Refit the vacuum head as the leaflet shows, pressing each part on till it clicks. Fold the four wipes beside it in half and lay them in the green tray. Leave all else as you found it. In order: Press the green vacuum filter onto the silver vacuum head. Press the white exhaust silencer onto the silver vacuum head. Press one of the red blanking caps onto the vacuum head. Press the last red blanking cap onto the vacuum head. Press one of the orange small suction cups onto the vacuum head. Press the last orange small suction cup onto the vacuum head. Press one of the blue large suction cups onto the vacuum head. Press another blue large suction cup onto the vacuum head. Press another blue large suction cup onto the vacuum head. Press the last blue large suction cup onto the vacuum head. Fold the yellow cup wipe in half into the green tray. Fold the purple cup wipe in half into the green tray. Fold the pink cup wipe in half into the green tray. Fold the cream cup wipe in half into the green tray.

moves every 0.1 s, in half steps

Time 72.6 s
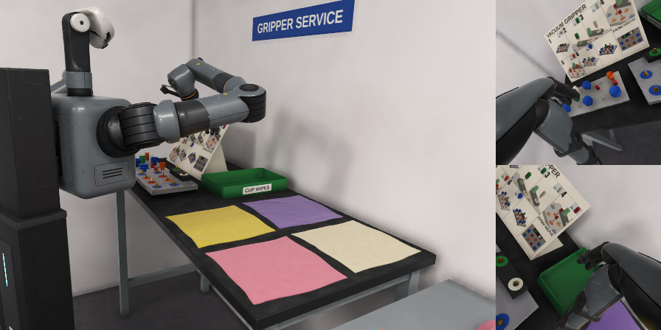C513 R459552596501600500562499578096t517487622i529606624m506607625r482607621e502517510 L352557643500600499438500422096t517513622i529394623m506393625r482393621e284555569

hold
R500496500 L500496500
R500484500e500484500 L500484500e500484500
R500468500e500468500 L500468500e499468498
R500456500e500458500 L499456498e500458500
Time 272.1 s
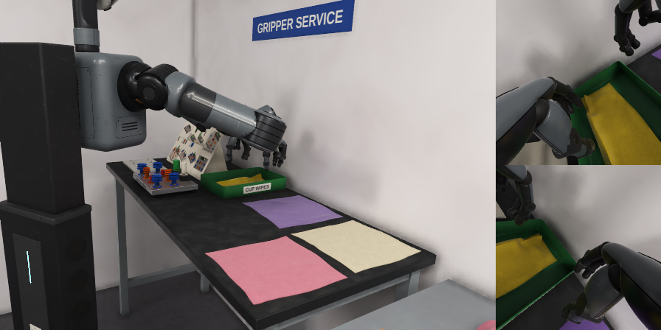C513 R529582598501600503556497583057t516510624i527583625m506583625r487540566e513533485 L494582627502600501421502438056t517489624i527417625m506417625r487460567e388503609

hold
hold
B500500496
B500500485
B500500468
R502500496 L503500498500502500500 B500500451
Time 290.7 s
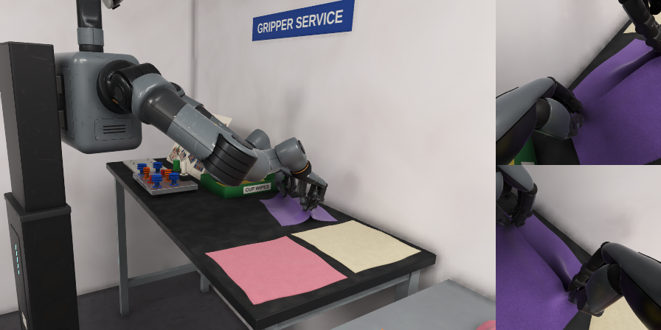C513 R555600535501600501584499554000t516532622i523545623m506542622r486543556e493542441 L538603576499600500403499475000t519448618i525436625m506439622r486458557e432521590

R500494500 L500476500e499478509
R499488502 L498474499e498478511
R497482501 L500472500e499478509
R498476499 L500472500
R498476499 L500472500
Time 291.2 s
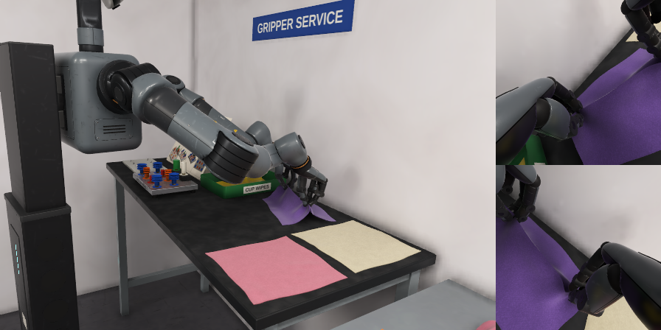C513 R555596535501600501584498554000t516532622i523545623m506542622r486543556e493540440 L538597576499600500403499475000t519448618i525436625m506439622r486458556e432515593

R500474500 L500472500
R500476500 L498474499
R500478500 L498478499
R500482500 L499482502
R500488500 L499488502
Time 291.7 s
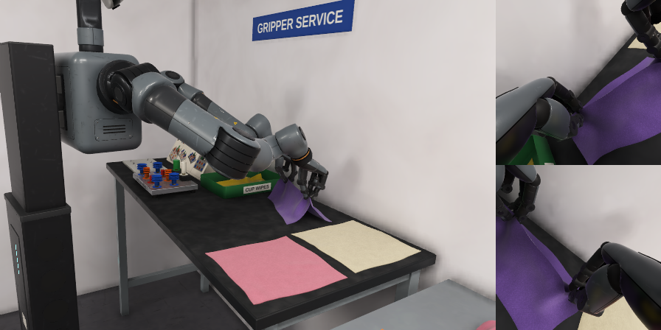C513 R555590535502600501584498554000t516532622i523545623m506542622r486543556e494537439 L537590577499600500403499474000t519448618i525436625m506439622r486458556e432511595

R500492500 L500492500
hold
L500498500
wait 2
R499492502 L500492500
R497484501 L500484500
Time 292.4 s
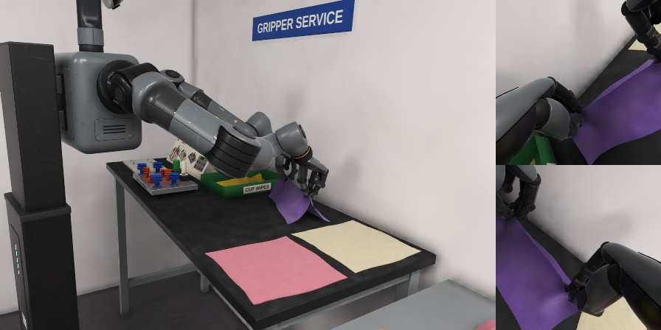C513 R555588535501600501584498554000t516532622i523545623m506542622r486543556e494537439 L538588576499600500403499474000t519448618i525436625m506439622r486458556e431510595

R498470499 L500470500
R500460500 L498460499
R501456503 L493456503e494466513
R502460508500498500500 L489460505
R502466518498490499500 L485466509499492497500
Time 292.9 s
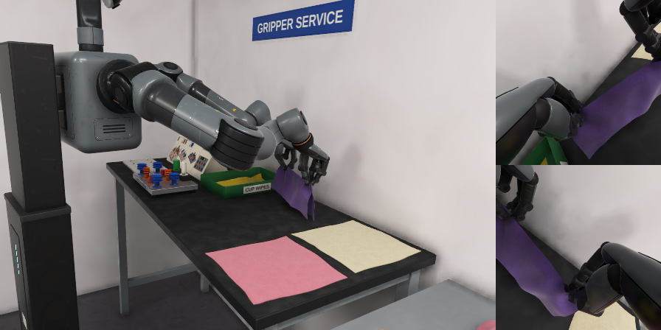C513 R555578536502600501583498555000t516532622i523545623m506542622r486543556e496533439 L536578577500600500404500474000t519448618i525436625m506439622r486458556e430503598

R502472526498482496500 L479474510499482497500
R503480531498476496500 L472480513499476497500
R503484535498474496500 L467484514498476496500
R503484538499476497500 L465486513498478496500
R502486540501476496500 L467488514498476496500
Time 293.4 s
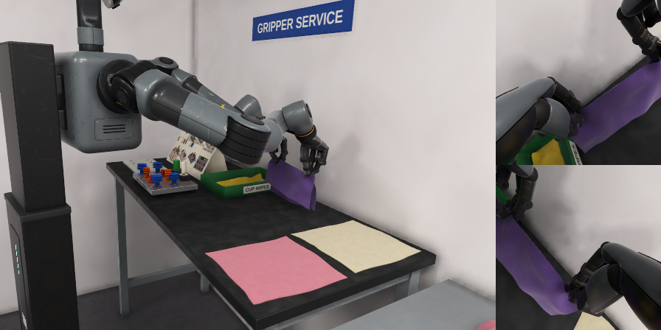C513 R556573545505600499569497572000t516533622i523545623m506542622r486543556e500531445 L528573581504600499411503454000t519448618i525436625m506439622r486458556e425499605

R501486542499476494500 L468488512498476496500e485484516
R500486543498476496500 L468488508498476499500
R500486543498476496500 L470488509498478499500
R500486543499474494500 L470488509499478497500
R498488542501476496500 L471488507499478497500
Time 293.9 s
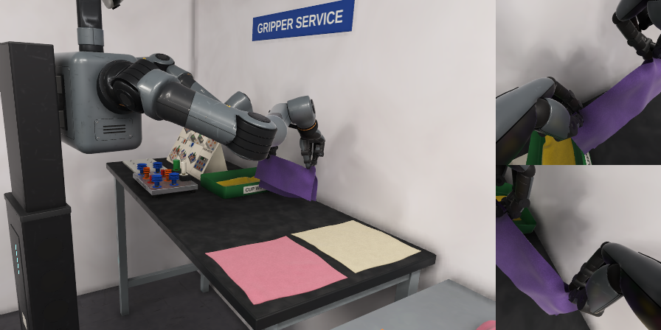C513 R557570557509600499550496586000t516533622i523545623m506542622r486543556e504531454 L520570583508600499424505435000t518448618i525436625m506439622r486458556e420496610

R498486539499478497500 L474488507499478497500
R497490529499484497500 L482492505499484497500
R497494519499490497500m500489493 L489494502498490499500
R499498509
hold
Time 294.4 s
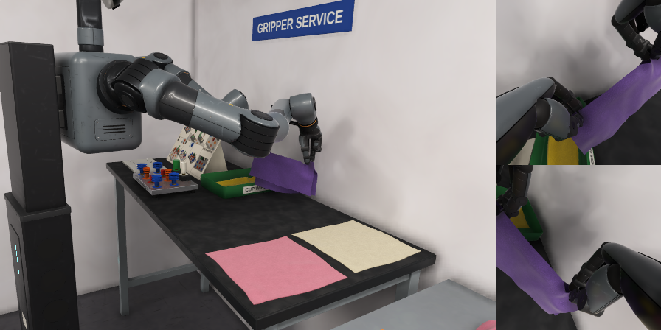C513 R557568563511599499541496591000t516533622i523544623m506542622r486543556e506530460 L517568585510600499431506428000t518448618i525436625m506439622r486458556e419495611

hold
hold
B500500501
B500500510
B500500526
R498500503 L498500503500498500500 B500500545
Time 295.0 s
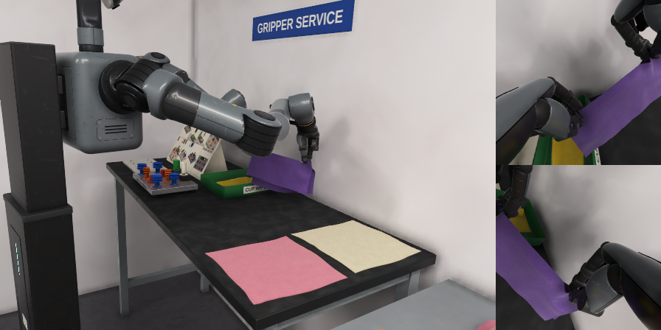C513 R554568570511599500537496593000t516533622i523544623m506542622r486543556e507530463 L513568590509600500435506424000t518448618i525436625m506439622r486458556e416495612

B500500558
R494498508 L495500506 B500500564
R496498505 B500500563
R499498499500498500500 B500500556
R501500496 B500500543
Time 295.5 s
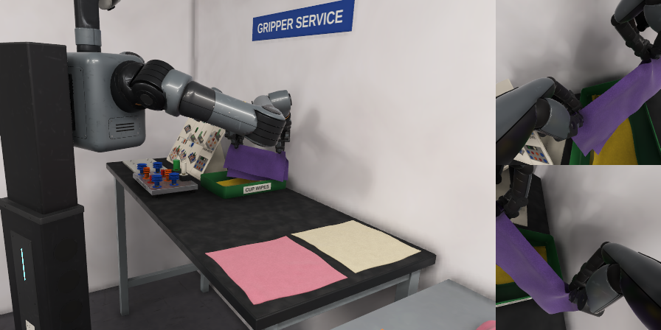C513 R534568607510599502514496599000t516533622i523544623m506542622r486543556e513530491 L490568617510600501454506412000t518448618i525436625m506439622r486458556e391495616

B500500525
R505500496 L503500497
L505500496
R503500495
hold
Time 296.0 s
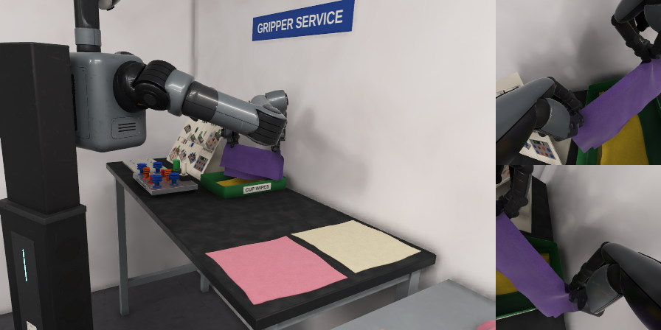C513 R532568610510599503512496599000t516533622i523544623m506542622r486543556e513530497 L487568619509600502456506410000t518448618i525436625m506439622r486458556e386495616

hold
hold
hold
hold
hold
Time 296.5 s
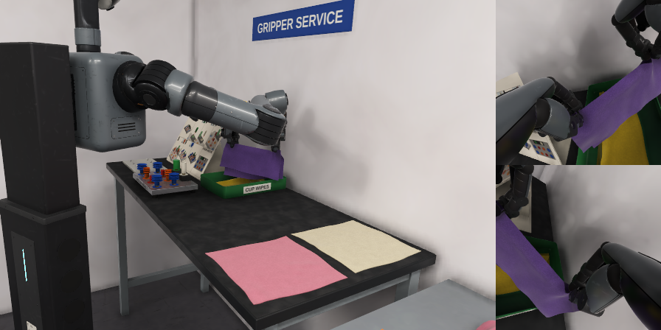C513 R532568610510599503512496599000t516533622i523544623m506542622r486543556e513530496 L487568619509600502456506410000t518448618i525436625m506439622r486458556e386495616

hold
hold
hold
hold
hold
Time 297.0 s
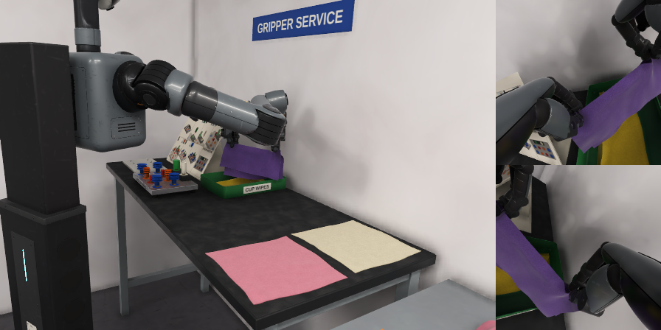C513 R532568610510599503512496599000t516533622i523544623m506542622r486543556e513530496 L487568619509600502456506410000t518448618i525436625m506439622r486458556e386495616

hold
hold
hold
hold
hold
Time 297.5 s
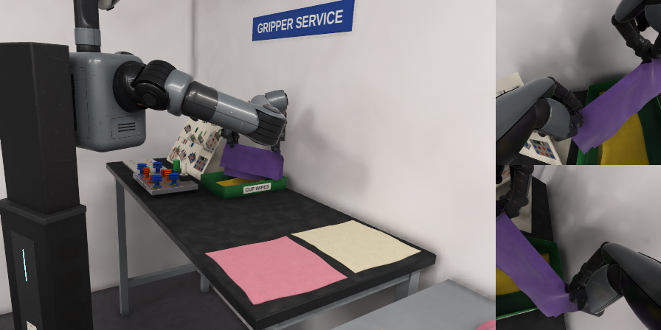C513 R532568610510599503512496599000t516533622i523544623m506542622r486543556e513530496 L487568619509600502456506410000t518448618i525436625m506439622r486458556e386495616

hold
hold
hold
R498500504500496500500 L496500498500496500500
R496500511499492498500 L493500498500494500500
